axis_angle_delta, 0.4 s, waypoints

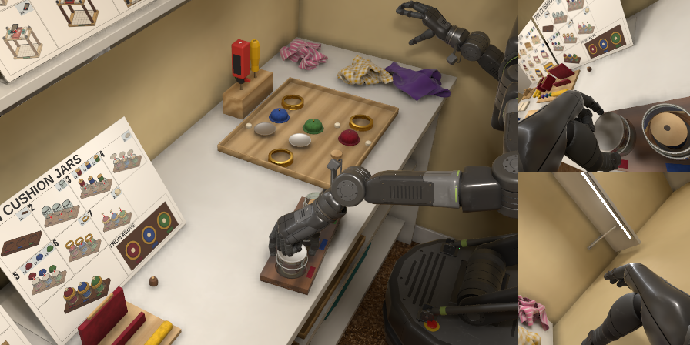R 410 -321 183, 89 -22 -41, 43 9 90, 96, tips 15 -12 123, 21 106 124, 4 106 125, -13 107 122, -28 104 102. L 382 638 71, 2 1 -100, -88 -48 -3, 46, tips 14 -6 124, 15 -90 126, 6 -43 70, -10 -40 62, -21 -40 56. Base. Camera 43 1491 1025, 34 -70 -63, -90 -44 0

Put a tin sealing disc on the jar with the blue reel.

right position: 0.0 0.0 0.0; rotation: 0.66 0.75 0.03 0.1; thumb: 0.0 0.0 0.0; index: 0.0 0.0 0.0; ring: 0.0 0.0 0.0
left position: 0.1 0.0 0.5; gripper: 5.0; thumb: 0.0 0.3 0.0; index: 0.0 -0.1 0.0; middle: 0.0 0.0 0.4; ring: 0.0 0.0 0.3; little: 0.0 0.1 0.3
